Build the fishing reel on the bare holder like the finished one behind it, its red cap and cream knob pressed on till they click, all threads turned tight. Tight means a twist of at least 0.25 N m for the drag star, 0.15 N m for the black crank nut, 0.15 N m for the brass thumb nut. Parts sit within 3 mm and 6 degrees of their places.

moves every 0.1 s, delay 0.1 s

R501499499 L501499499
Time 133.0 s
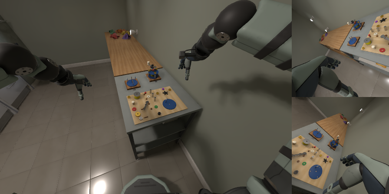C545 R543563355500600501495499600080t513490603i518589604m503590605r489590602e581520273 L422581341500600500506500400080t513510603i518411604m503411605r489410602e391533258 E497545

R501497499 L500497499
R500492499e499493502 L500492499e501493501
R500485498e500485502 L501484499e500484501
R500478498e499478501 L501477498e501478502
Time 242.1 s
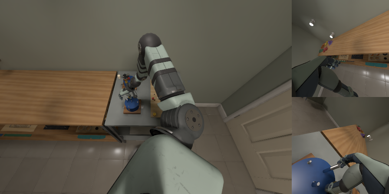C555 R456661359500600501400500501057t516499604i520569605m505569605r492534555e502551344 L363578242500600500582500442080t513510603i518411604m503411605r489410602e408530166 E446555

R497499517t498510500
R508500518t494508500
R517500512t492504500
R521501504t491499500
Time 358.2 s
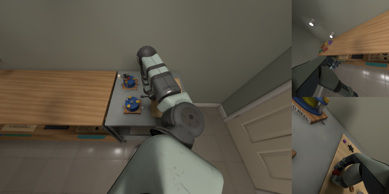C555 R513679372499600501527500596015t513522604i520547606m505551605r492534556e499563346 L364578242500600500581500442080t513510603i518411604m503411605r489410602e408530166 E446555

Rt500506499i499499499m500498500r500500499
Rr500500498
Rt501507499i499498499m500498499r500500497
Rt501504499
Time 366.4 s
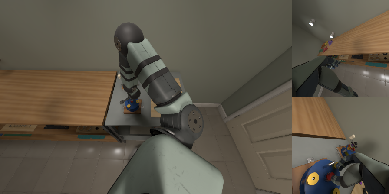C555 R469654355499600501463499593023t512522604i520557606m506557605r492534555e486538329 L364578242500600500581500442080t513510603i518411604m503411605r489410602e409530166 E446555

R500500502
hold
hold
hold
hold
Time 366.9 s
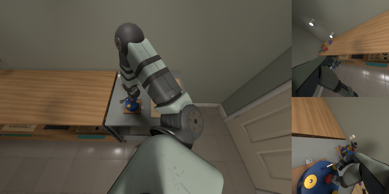C555 R468654356499600501463499593023t512522604i520557606m506557605r492534555e486538329 L364578242500600500581500442080t513510603i518411604m503411605r489410602e409530166 E446555

hold
R501501500
R501504499
R501507499
R501510499
R501512500
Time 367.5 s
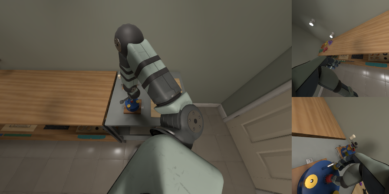C555 R468655356499600501463499593023t512521604i520557606m506557605r492534555e485539330 L364578242500600500581500442080t513510603i518411604m503411605r489410602e409530167 E446555

R502514501t501502500
R502514502t502501501
hold
Rt503501502
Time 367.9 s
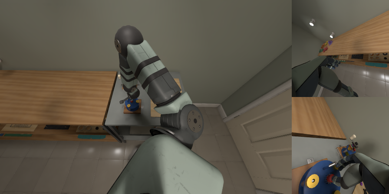C555 R467656358499600500463499593022t511522603i520557606m506557605r492534555e485540332 L363578243500600501581501442080t513510603i518411604m503411605r489410602e408530169 E446555

hold
Rt504502501
R503513501
R503510501t505502501
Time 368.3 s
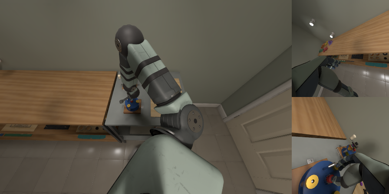C555 R467656358499600500463500593023t511521604i520557606m506557605r492534555e485540332 L363578243500600501581501442080t513510603i518411604m503411605r489410602e408530169 E446555

R503506501t505502501
R503501501
R502498500
R501496500t503503500
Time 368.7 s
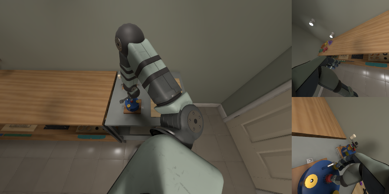C555 R468655357500600500463500593023t513521605i520557606m506557605r492534555e486539330 L363578243500600500582500442080t513510603i518411604m503411605r489410602e408530167 E446555

hold
Rt498500499
Rt497499499
hold
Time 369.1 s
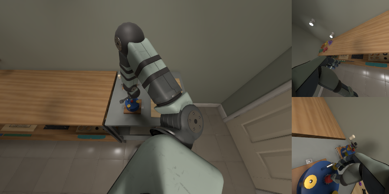C555 R468654356499600501463499593021t515524605i520557606m506557605r492534555e486538329 L364578242500600500581500442080t513510603i518411604m503411605r489410602e409530166 E446555

Rt499499500
hold
hold
hold
R504497498t500497500i500503500m500503500
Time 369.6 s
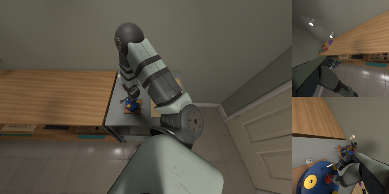C555 R468654356499600501463499593022t513522605i520557606m506557605r492534555e486538329 L364578242500600500581500442080t513510603i518411604m503411605r489410602e409530166 E446555

R509495497500498500500t500493500i500506500m500506500
R522494496500493500500t500490500i500509500m500509500
R535496494500489500500t500489500i500511500m500510500
R544500492500487500500t500492500m500508500
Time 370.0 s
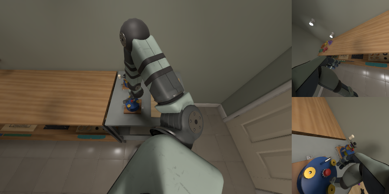C555 R475652355500600501457499590037t513515605i520564606m506564605r492534555e490536331 L364578242500600500581500442080t513510603i518411604m503411605r489410602e409530166 E446555

R548502491499486500500e562505527
R549504492500485500500
R549505491500484501500
R550507489500484501500
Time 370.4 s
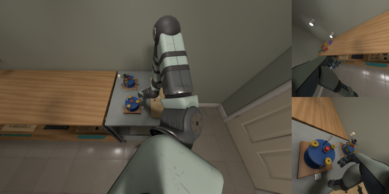C555 R494654352500600500440500580049t513509605i520570606m506570605r492534555e515537341 L364578242500600500581500442080t513510603i518411604m503411605r489410602e408530166 E446555

R551509489500483500500
R553510489501483500500
R554511489501482500500
R554511489501483500500
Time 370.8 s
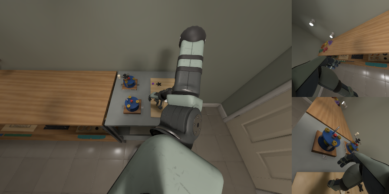C555 R515658347499600500423499564049t513509605i520570606m506570605r492534555e540545344 L363578242500600500581500442080t513510603i518411604m503411605r489410602e408530166 E446555

R554511489500483499500
R555512489500483499500
R555512489500483500500
R554511489500484500500
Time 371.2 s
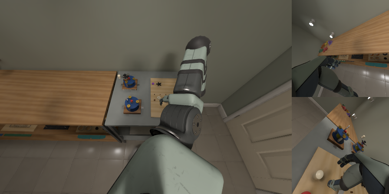C555 R538663343500600501410500543049t513509605i520570606m506570605r492534555e550553344 L363578242500600500581500442080t513510603i518411604m503411605r489410602e408530166 E446555

R553511489500484500500
R549513490500485500500
R541515491500487500500
R528515493500491500500
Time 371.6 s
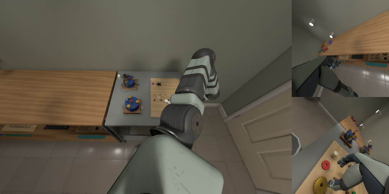C555 R558668339499600500402499521049t513509605i520570606m506570605r492534555e559564343 L363578242500600500581500442080t513510603i518411604m503411605r489410602e408530167 E446555

R515513496
R505509499
R501504500501500499500
hold
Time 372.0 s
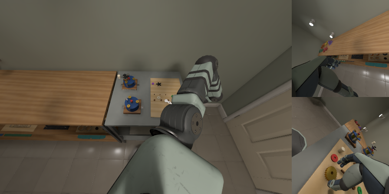C555 R564673338499600500401499515049t513509605i520570606m506570605r492534555e564570340 L363578242500600500581500442080t513510603i518411604m503411605r489410602e408530167 E446555

hold
hold
hold
R500499498
R499499498
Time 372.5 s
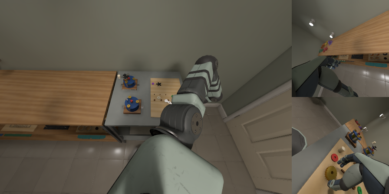C555 R564673338500600501401500515049t513509605i520570606m506570605r492534555e564570340 L363578242500600500581500442080t513510603i518411604m503411605r489410602e408530167 E446555

hold
hold
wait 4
R500502498
R500505498
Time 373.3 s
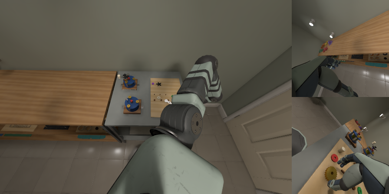C555 R564673338500600501401500515049t513509605i520570606m506570605r492534555e564570340 L363578242500600500581500442080t513510603i518411604m503411605r489410602e408530167 E446555

R500509499
R500512500
R500512499500499500500
R500509499
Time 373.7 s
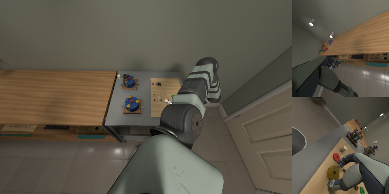C555 R564677338500600501401500515049t513509605i520570606m506570605r492534555e566572339 L363578242500600500581500442080t513510603i518411604m503411605r489410602e408530167 E446555

R500504499500500500500
hold
hold
hold
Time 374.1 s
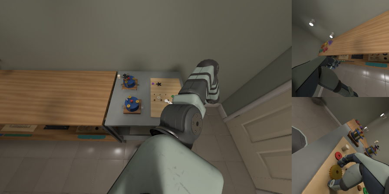C555 R564679338500600501401500515049t513509605i520570606m506570605r492534555e567574338 L363578242500600500582500442080t513510603i518411604m503411605r489410602e408530167 E446555

Rt500503500i500497500m500497500
Rt500505500i500496500m500495500
Rt500505500i500496500
Rt500504500i500495500m500495500
Rt500504500i500495500m500495500
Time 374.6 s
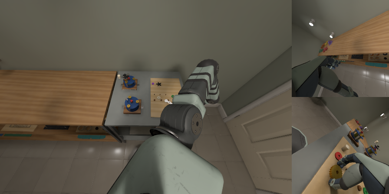C555 R564679338500600501401500515041t513512605i520567606m506566605r492534555e567574338 L363578242500600500581500442080t513510603i518411604m503411605r489410602e408530167 E446555

Rt500504500i500494500m500495500
Rt500505500i500494500m500495500
Rt500500499i500494500m499500500
Rt500502500i500498500m500499500
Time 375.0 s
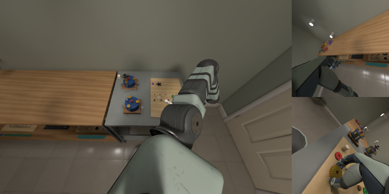C555 R564679338500600501401500515034t513514605i520561606m506561605r492534555e567574339 L363578242500600500581500442080t513510603i518411604m503411605r489410602e408530167 E446555

Rt500507499i499497499m500497499
R501500499t500511499i499496499m500496499r500500497
Rt500508499i499497499m500497499
Ri500496499m500496499
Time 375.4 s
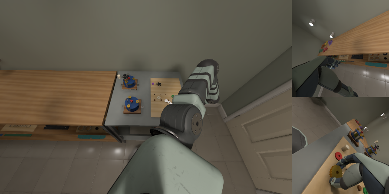C555 R564679338500600501401500515032t513516605i520560606m505561605r492534554e567574338 L363578242500600500581500442080t513510603i518411604m503411605r489410602e408530167 E446555

Rt501507499r500500498
Rr500500498
hold
hold
R500495499r500501499
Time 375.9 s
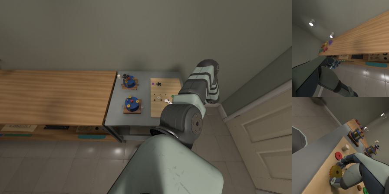C555 R564679338500600501401500515032t513516605i520560605m506561605r492534551e567574338 L363578242500600500581500442080t513510603i518411604m503411605r489410602e408530167 E446555

R499489499
R492479500500501500500
R482472502500503500500
R467472504500505500500e477470510
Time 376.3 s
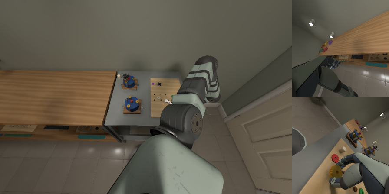C555 R561673338500600500401500516032t513515605i520560605m506561605r492535550e564571340 L363578242500600500582500442080t513510603i518411604m503411605r489410602e407530167 E446555

R456475505500506500500t501509498r500500499
R449478506500507501500t501510498i499495499m499495499r500501498
R448479506500508501500
R448480506500508500500
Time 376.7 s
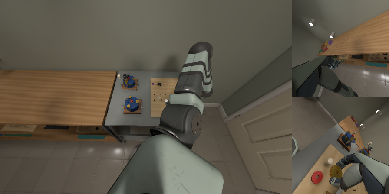C555 R543664341500600500403500525032t513516604i520560605m505561605r492536548e554558344 L363578242500600500582500442080t513510603i518411604m503411605r489410602e408530167 E446555

R448479506500507500500r500500499
R447479506500507501500
R448480506500508501500
R448480506500508500500e471473493
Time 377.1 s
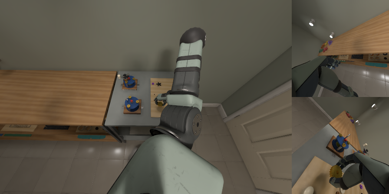C555 R521655344499600500407499536032t513516604i520560605m505561605r492536547e542546344 L363578242500600500582500442080t513510603i518411604m503411605r489410602e408530166 E446555

R448479506500508500500
R448479506500507500500
R448481506500507500500
R447483506501508500500
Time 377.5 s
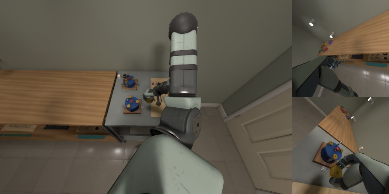C555 R499647347500600500411500546032t513516604i520560605m505561605r492536547e528535341 L363578242500600500582500442080t513510603i518411604m503411605r489410602e408530166 E446555

R447485506500508501500
R446488507500508501500
R447492507500508500500
R452498506500508500500
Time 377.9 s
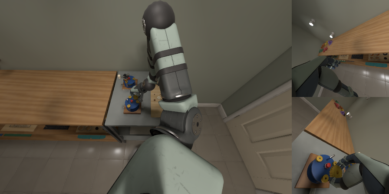C555 R477642350499600500417499556032t513516604i520560605m505561605r492536547e507528333 L364578242500600500582500442080t513510603i518411604m503411605r489410602e408530166 E446555

R460503504500507501500
R475507503
R489508502500502501500
R498505501
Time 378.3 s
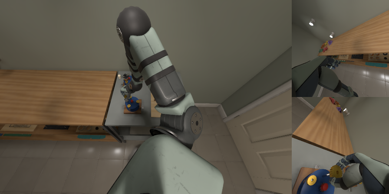C555 R462644352499600500421499562032t513516604i520560605m505561605r492536547e491528325 L364578242500600500582500442080t513510603i518411604m503411605r489410602e409530167 E446555

hold
hold
hold
Rt499509498m501495498
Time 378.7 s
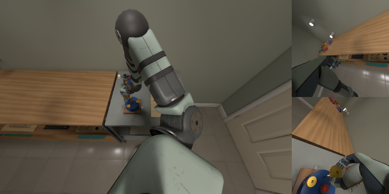C555 R461645352499600500422499562032t513516604i520560605m505561605r492536547e489530325 L364578242500600500581500442080t513510603i518411604m503411605r489410602e409530166 E446555

hold
R502500500
R503499501
Rt501510499
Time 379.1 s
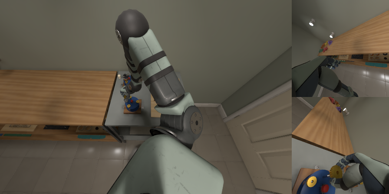C555 R462645352499600500422499562032t512515604i520559605m506561605r492536547e489530325 L364578242500600500581500442080t513510603i518411604m503411605r489410602e409530166 E446555

R501499500
hold
hold
hold
hold
